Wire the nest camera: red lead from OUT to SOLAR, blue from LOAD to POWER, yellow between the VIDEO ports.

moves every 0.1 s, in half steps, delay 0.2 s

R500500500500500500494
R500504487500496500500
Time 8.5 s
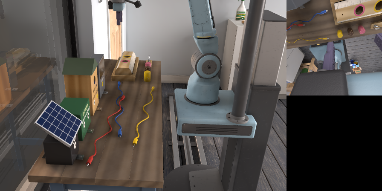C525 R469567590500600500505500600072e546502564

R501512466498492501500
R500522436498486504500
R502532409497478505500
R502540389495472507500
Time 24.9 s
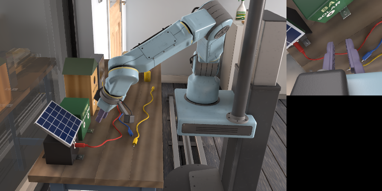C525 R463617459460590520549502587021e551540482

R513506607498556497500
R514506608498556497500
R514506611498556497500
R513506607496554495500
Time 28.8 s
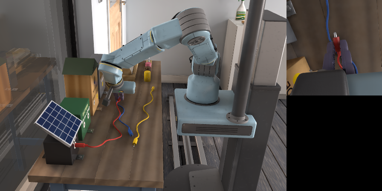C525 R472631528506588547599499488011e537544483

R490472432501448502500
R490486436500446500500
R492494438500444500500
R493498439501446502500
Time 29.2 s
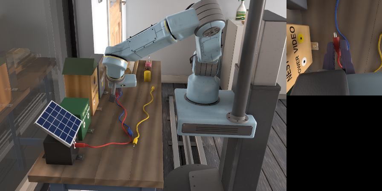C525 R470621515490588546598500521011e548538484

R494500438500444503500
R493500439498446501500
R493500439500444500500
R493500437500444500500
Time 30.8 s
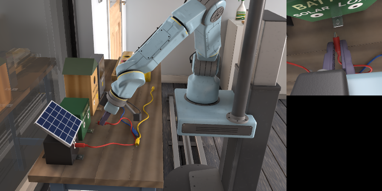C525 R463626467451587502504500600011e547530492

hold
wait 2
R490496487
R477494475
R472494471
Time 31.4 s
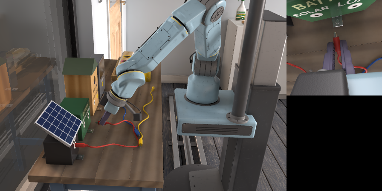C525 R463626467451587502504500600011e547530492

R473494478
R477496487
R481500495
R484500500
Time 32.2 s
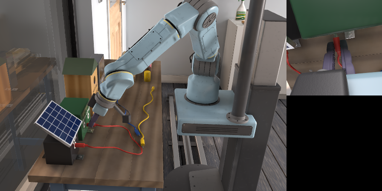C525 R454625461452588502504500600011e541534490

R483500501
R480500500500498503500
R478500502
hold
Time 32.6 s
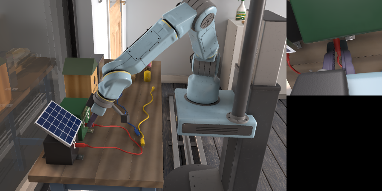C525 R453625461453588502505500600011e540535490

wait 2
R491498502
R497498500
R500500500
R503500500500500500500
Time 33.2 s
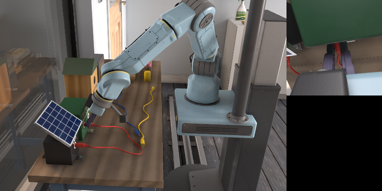C525 R452625461452588502504500600011e539535490

hold
hold
R503500500500500500510
hold
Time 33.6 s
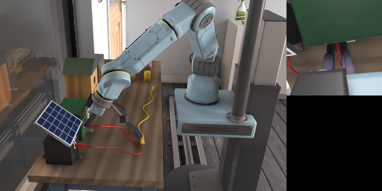C525 R452625461452588502504500600011e539535490

hold
hold
hold
hold
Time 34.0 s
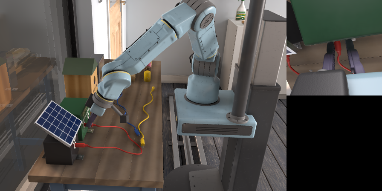C525 R452625461452588502504500600021e539535490

R512482499
R526466497500494500500
R550458499502478499500
R562462504503460498500
R553476506503450498500
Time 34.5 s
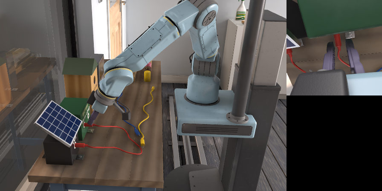C525 R455621461452588501502500600021e542532491

R535494506503446498500
R524502504505442496500
R522502505504442499500
R522504505504442499500
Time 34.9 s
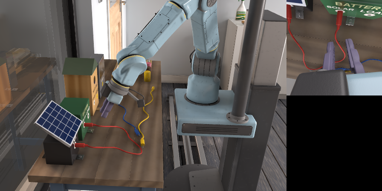C525 R466616462456589487468498595021e543521505

R522504505503442498500
R521504507505442496500
R521504507505444496500
R523506507505444496500
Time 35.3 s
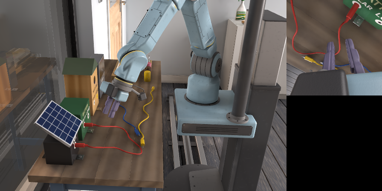C525 R471617463466590472431496572021e533516519

R525506509503442498500
R525506509503442498500
R527508512505442496500
R535512516505442496500
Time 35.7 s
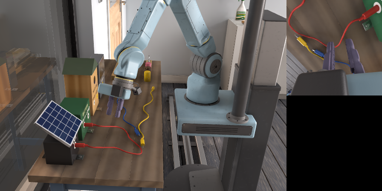C525 R476618465482591464407496537021e522515531

R542516518503444495500
R551522523505446496500
R552524528503452498500
R549520523503462498500
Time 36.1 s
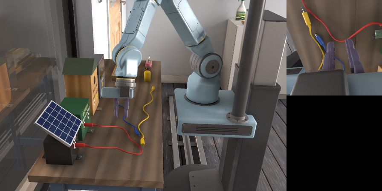C525 R483620468500593463400498494021e513518540

R532514518503476498500
R519508508502488499500
hold
hold
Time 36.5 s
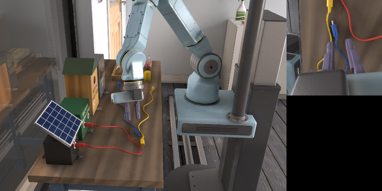C525 R493624472512593466406500466021e510520544

hold
R502512493493502498500
R506526485488502494500
R507536479484502492500
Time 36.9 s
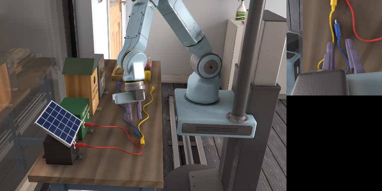C525 R494625472512593466406499465021e509520545

R507538479485504494500
R504534486
R504524492496500498500
R502512496
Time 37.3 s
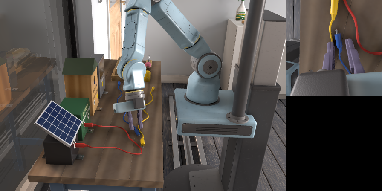C525 R495632468516589456406500467021e501526545

R500504500
hold
hold
R500504500501500502479
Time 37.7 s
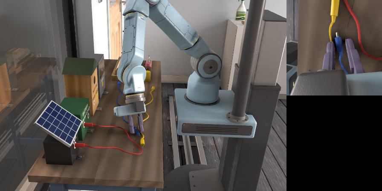C525 R496634468516588455406500467021e498529545

hold
hold
hold
hold
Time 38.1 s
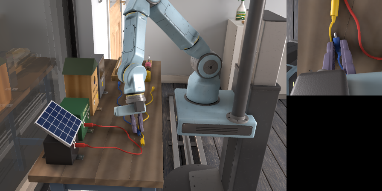C525 R496634468516588455406500467012e499528544

hold
R498484501502504499500
R496466501502510499500
R486464498500526500500
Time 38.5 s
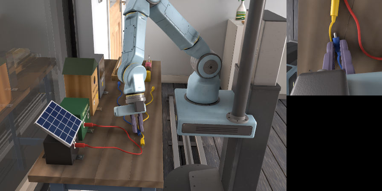C525 R496634468516588455406500467011e499528544

R476476499498542501500
R470486501498552501500
R468490502500556500500
R468492502500554500500
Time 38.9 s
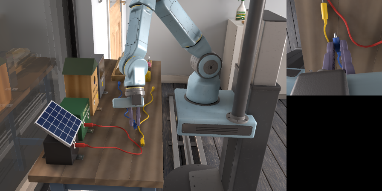C525 R492628468505588453400500490011e505523545

R468492502500556500500
R468494502500558500500
R468494502501556502500
R468496505501554502500
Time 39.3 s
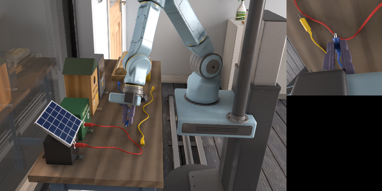C525 R485626468486588455405501532011e515517538

R468498505500554500500
R468500505500554500500
R468500505501554502500
R468500505501554502500e555516428
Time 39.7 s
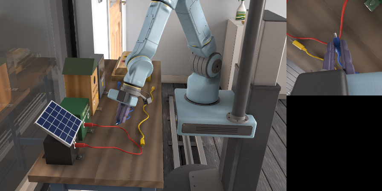C525 R478626469469588465426501567011e527515525

R467502506500556500500
R463502508500558500500
R468502505503556500500
R469504506503554500500
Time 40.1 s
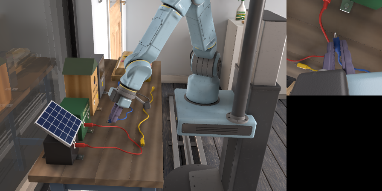C525 R471626471457588480459501591011e538518511

R471504505500548500500
R478502505500538500500
R485502504500526500500
R493502501500514500500
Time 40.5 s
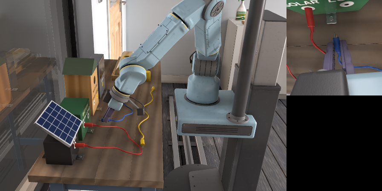C525 R464626472453588498495500600011e547527495

hold
R500500500
hold
R498500501
R492498509
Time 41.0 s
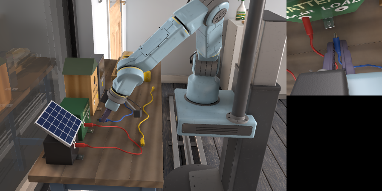C525 R463626472453588502504500600011e549531491

R484494518501502502500
R477494523
R476494519
R477496513
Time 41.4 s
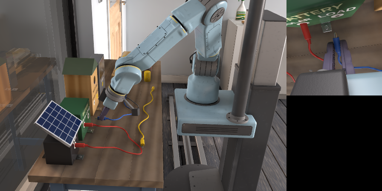C525 R461626475452588503505499600011e548530491

R481498505
R483500501
R487500500
R488500501
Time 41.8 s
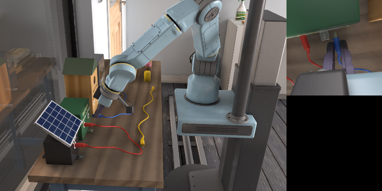C525 R456625477452588503505499600011e544530493

R488500501
R486500501500500503500
R486500501
R483500501
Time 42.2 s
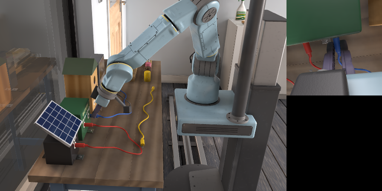C525 R454625477453588503505500600011e542531493

R481500502
R481500502
hold
hold
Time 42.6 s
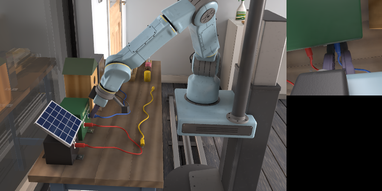C525 R452625477452588503505500600011e541531493

R494500502
R498500501
R501500502500500500500
R503500500
hold
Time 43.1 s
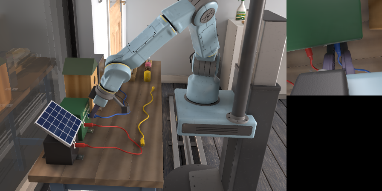C525 R452625477452588503505500600011e541531493

hold
R503500500500500500510
hold
hold
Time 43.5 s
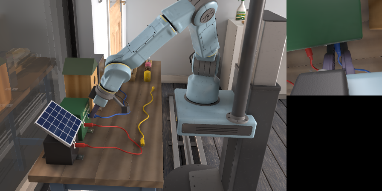C525 R452625477452588502505500600011e541531493

hold
hold
hold
R511486501
R523470507500504500500
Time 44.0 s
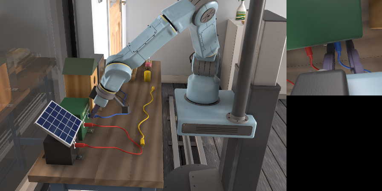C525 R453625477452588502505500600021e541531493

R537460534499514498500
R545462567499524496500
R537476598498538497500
R522492615498548497500
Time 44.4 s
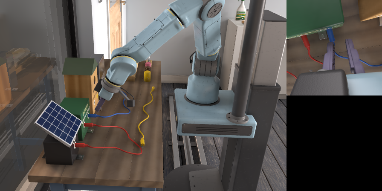C525 R459618482453588505512500599021e547527495

R513504623496552495500
R509506625496552495500
R507506622498552494500
R509506621498552494500
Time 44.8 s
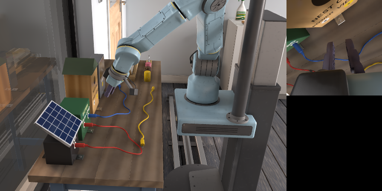C525 R464617506459590518545502589021e551523499

R510508622496552495500
R510508622496552495500
R507510622496552495500
R509514615496550495500
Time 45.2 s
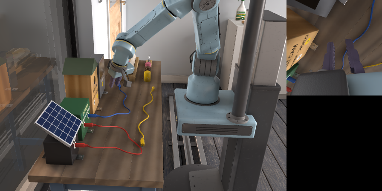C525 R466618533472592529575502566021e545522502

R510520609499546496500
R507524593499538496500
R505522570498530497500e447518514
R503514546499520498500
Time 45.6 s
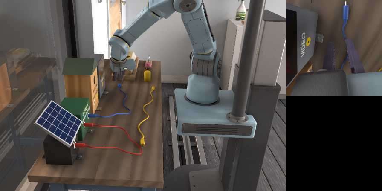C525 R468621557486593535594501535021e533524506

R502506519
R499502506500502500500
hold
R500500500
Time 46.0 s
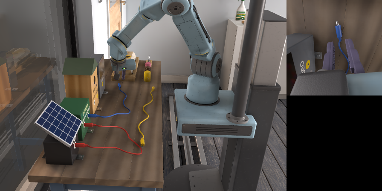C525 R468624566492593535597500523021e524526508

R500502500
R499512506507500502500
R499526511512502503500
R498536514517502502500
R498540517515502503500
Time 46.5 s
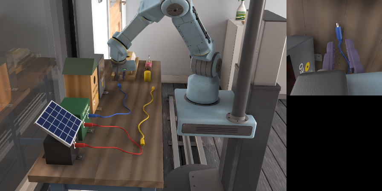C525 R468626567491592538597500523021e524527508

R498534514510502503500
R499526508
R500512503
hold
